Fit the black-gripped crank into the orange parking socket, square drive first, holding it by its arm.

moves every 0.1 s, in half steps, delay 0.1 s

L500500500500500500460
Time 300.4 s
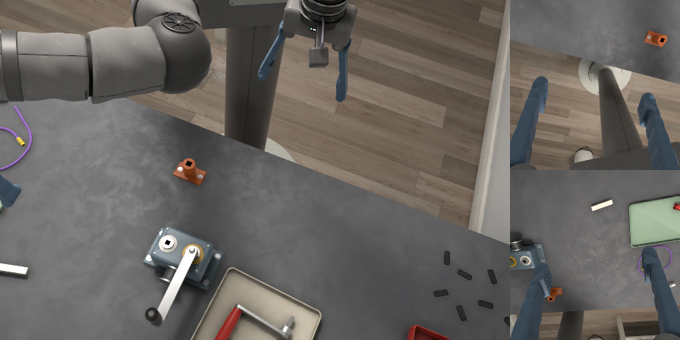C561 R407651321500600500404500528124e482609351 L532650375500600500404500528124e615588385

R482492497 L488506483498500501460
R455480492 L470514459496502501460
R429470488 L450524430492502502500
R413466484 L433532410490504503460
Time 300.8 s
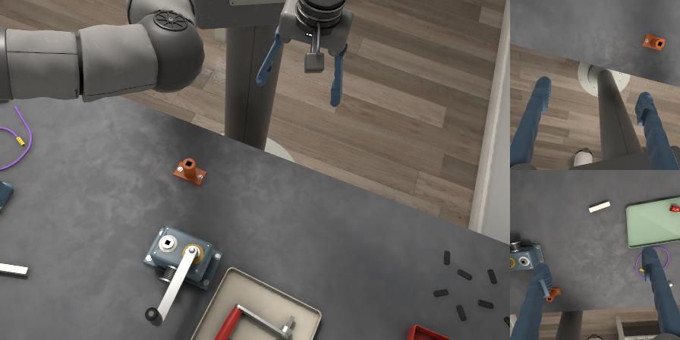C561 R404649321500600500404500528124e480608350 L530651371500600499404500528106e613588384

R410464483 L425538398489504504468
R408462484 L421542393487504504500
R408462484 L420546391487504504500
R409462486 L422550391487504504500
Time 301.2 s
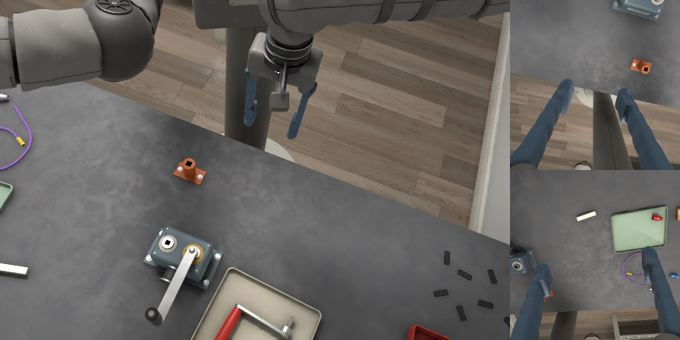C561 R389643318500600501404500528124e465602349 L518657355498600494405500530060e602591378

R427470488 L423554393487504504500
R455482492 L422558395485504505500
L424562396485504505500
L425566398485504505500
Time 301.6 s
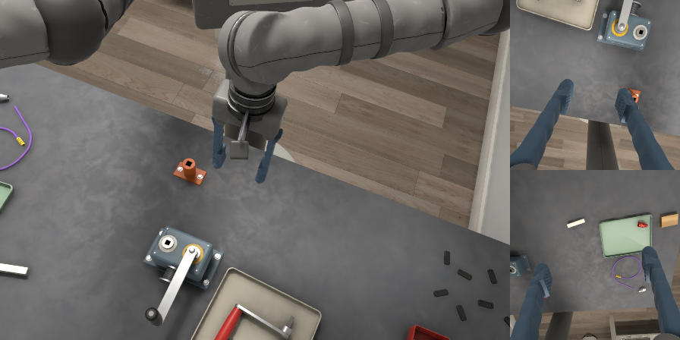C561 R378639316500600500404500528124e450598351 L505666338496599488405500532060e589596373

L427570400485504505500
L428576402485504505500
L433582404485504507500
L434588408487504506500e424584491
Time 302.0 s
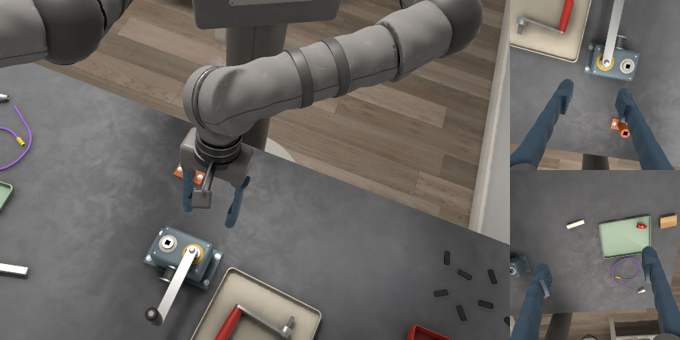C561 R378638316500600500404500528124e450598351 L493678322493598481406500535060e575605370

L440596414487504506500
L447602423489504504500
L457600434
L469590449
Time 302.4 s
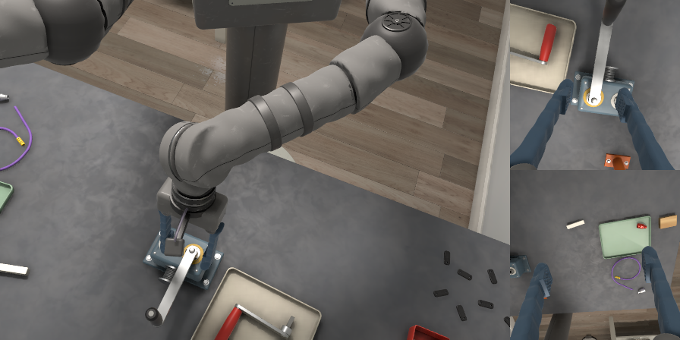C561 R378638316500600500404500528124e450598351 L484693308491597476407500537060e561619369

L480574464
L486556477496500501500
L493538485
hold
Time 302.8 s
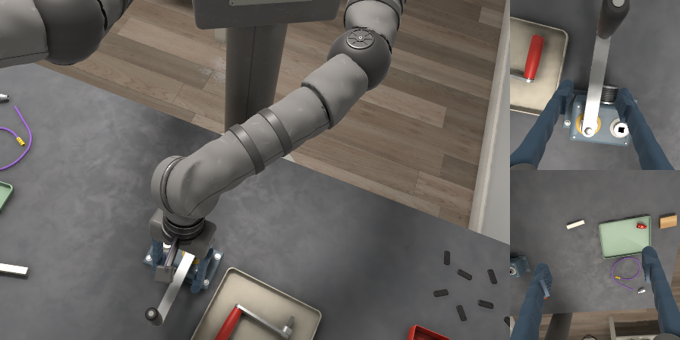C561 R378639316500600500404500528124e450598351 L480705303490596475407500537060e551629371

hold
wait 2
L500500500500500500460
L502500499501500502460
L502500499501500502460
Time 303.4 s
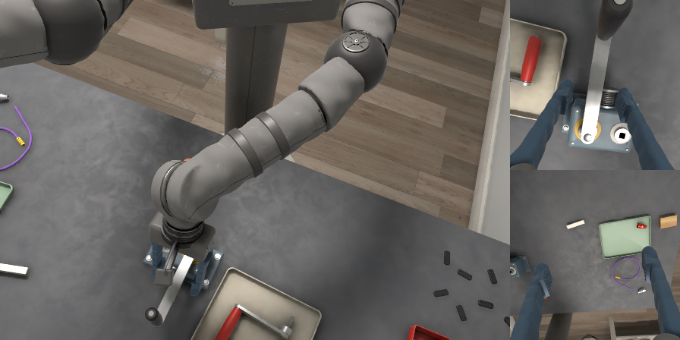C561 R378639316500600500404500528124e450598351 L480706302490596474407500537060e550631371

hold
L500502500500500500460
L500500500500500500479
hold
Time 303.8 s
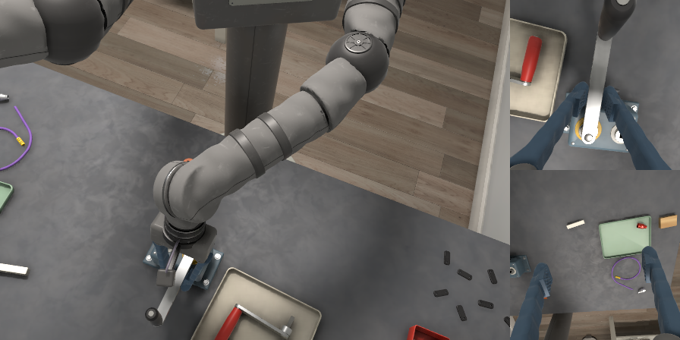C561 R378638316500600500404500528124e450598351 L480706302489596474407499537019e551631371

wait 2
L500498500
L500486500
L500468500
L500442500
L499424503
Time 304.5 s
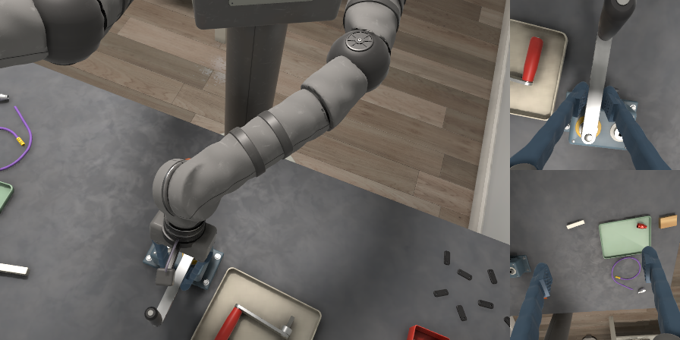C561 R378639316500600500404500528124e450598351 L480704302489596474407499537019e551630371

L499424515
L496434533
L493452561
L489466590e550462492
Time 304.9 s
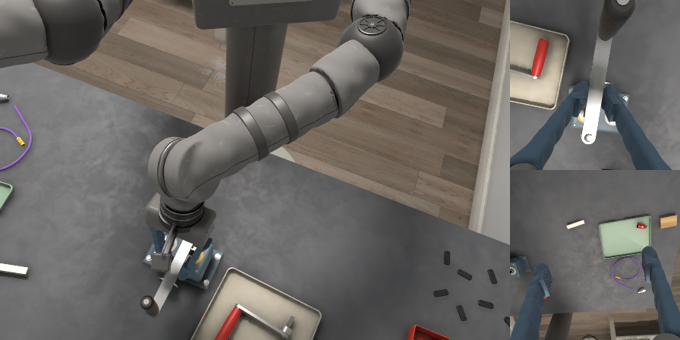C561 R378639316500600500404500528124e450598351 L480693305489596474407500537019e554622370

L487478614500500500500e550468492
L486490625
L485500629500498500500
L486510631
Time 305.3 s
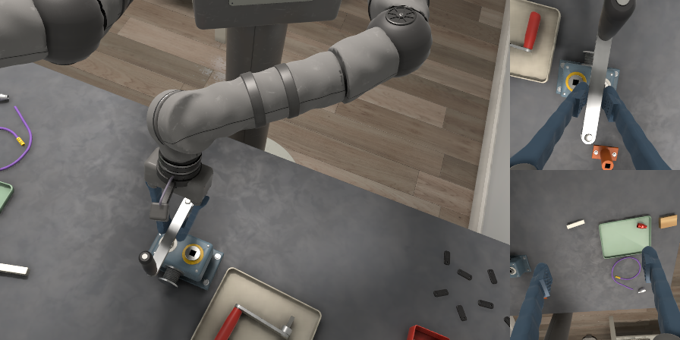C561 R378639316500600500404500528124e450597351 L478689322489596473407500537019e562616369

L486518631
L487526626e504502499
L488536611500500500500
L490542592
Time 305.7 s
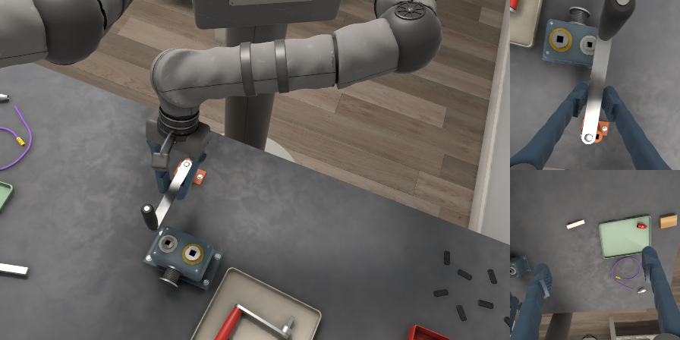C561 R378639316500600500404500528124e450597351 L475692343489596473407500536019e564614369

L494544565
L497540541
L498528520
hold
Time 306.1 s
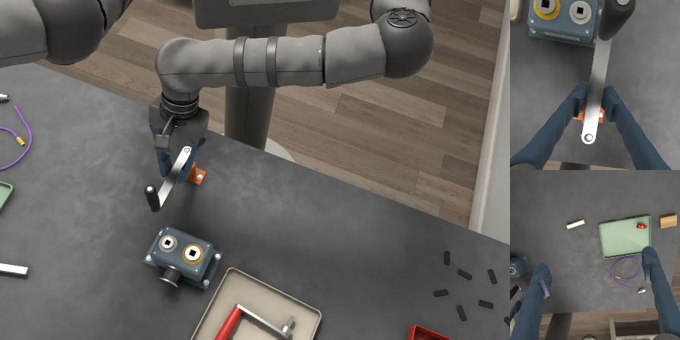C561 R378639316500600500404500528124e450598351 L474699353489596472407500536019e563617369

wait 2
L500498500
hold
L500502500
L500508500501502502500
L500516500503502501500
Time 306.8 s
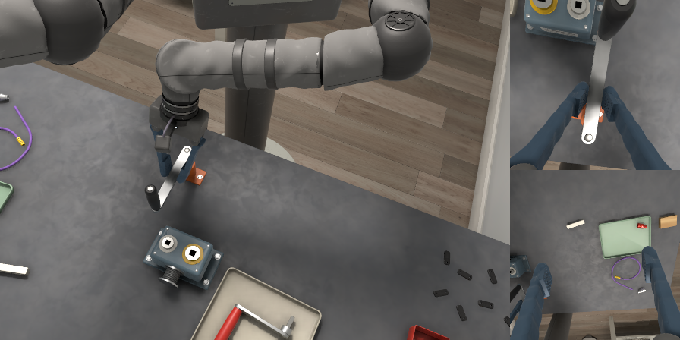C561 R378639316500600500404500528124e450598351 L474701354489596473407500536019e562618369

L500518500
L500524500
L500528500
L500534500
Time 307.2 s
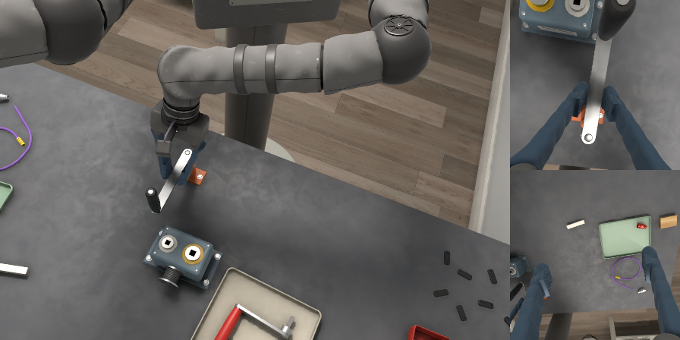C561 R378639316500600500404500528124e450598351 L474704354488596474407499537019e563620369

L500534500
L500530500
L500524500
L500514500
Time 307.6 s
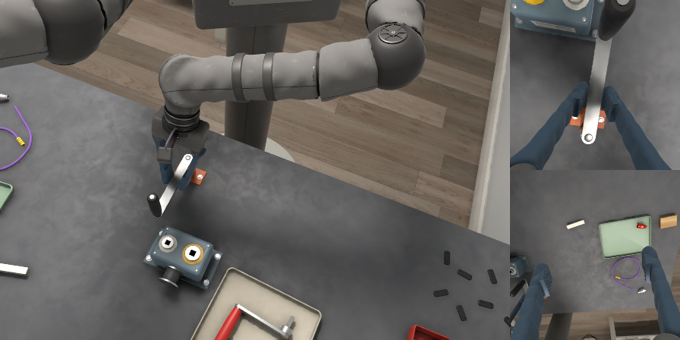C561 R378639316500600500404500528124e450598351 L474709354489596474407499537019e562624369

hold
L500502500
hold
hold
L500504500498500501531
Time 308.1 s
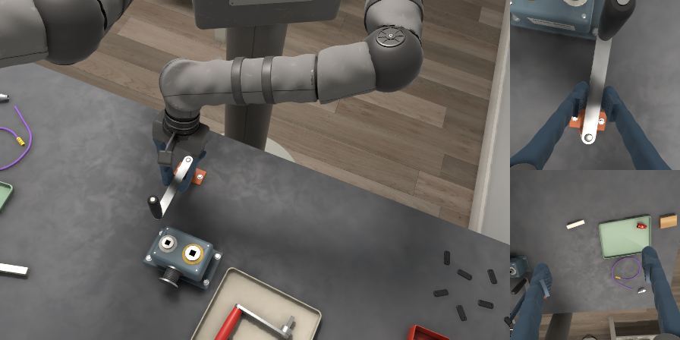C561 R378639316500600500404500528124e450598351 L474711354489596474407499537019e562625369

hold
hold
L500500500
hold
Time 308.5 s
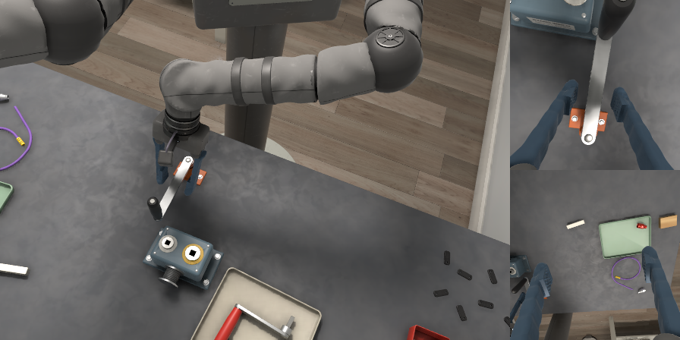C561 R378639316500600500404500528124e450598351 L474711354488596474407499537050e562625369

hold
L500488500
L500466500e504484501
L510442505e516468499
L530424513
